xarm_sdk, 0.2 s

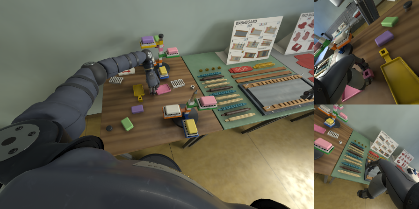R 429 -400 1100, 0 0 -100, 97 25 0, 70, tips 15 4 125, 23 89 126, 6 89 125, -10 40 66, -22 39 59. L 544 203 820, 0 0 -100, 78 62 0, 20, tips 15 -30 124, 23 -65 125, 7 -65 125, -10 -40 61, -21 -39 55. Base. Head 18 57. Camera 116 21 1375, 51 17 -84, 31 -95 0
right.set_servo_cartesian([429.4, -400.4, 1099.9, 179.8, 0.3, 104.8])
right.set_gripper_position(618)
right.move_thumb(15.3, 4.4, 124.6)
right.move_index(23.4, 89.2, 125.6)
right.move_middle(6.4, 89.0, 125.5)
right.move_ring(-9.9, 40.4, 66.2)
right.move_little(-21.6, 38.8, 59.5)
left.set_servo_cartesian([544.2, 203.4, 820.0, -179.9, -0.2, 128.5])
left.set_gripper_position(179)
left.move_thumb(15.3, -30.2, 123.7)
left.move_index(23.4, -65.4, 124.9)
left.move_middle(6.6, -65.4, 124.6)
left.move_ring(-9.9, -39.9, 60.7)
left.move_little(-21.1, -39.5, 54.7)
base.move(0.0, 0.0, 0.0)
head.move(18.0, 57.4)

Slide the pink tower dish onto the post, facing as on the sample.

right.set_servo_cartesian([429.4, -400.5, 1099.7, 179.8, 0.3, 104.8])
right.move_index(23.3, 89.4, 125.6)
right.move_middle(6.3, 88.4, 125.5)
right.move_ring(-9.9, 40.5, 66.0)
right.move_little(-21.4, 38.7, 59.6)
left.set_servo_cartesian([544.3, 203.3, 826.4, -179.9, -0.2, 128.5])
left.set_gripper_position(47)
left.move_thumb(17.5, -55.8, 113.7)
left.move_index(21.3, -51.0, 120.0)
left.move_middle(5.9, -51.8, 119.5)
left.move_ring(-10.0, -40.1, 58.7)
left.move_little(-21.0, -40.2, 53.0)
base.move(-0.2, 0.0, 0.0)
